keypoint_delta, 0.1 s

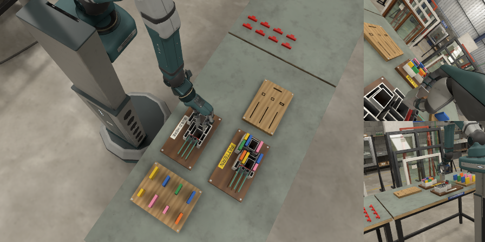R 101 928 340, 6 98 -19, 85 -15 -51, 28, tips 15 23 124, 21 66 125, 4 67 125. Base. Camera 1960, 2 94 33, 100 -2 0

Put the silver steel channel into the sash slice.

R498502491508497495483503509t501518495i499488496m500494498 B500500500
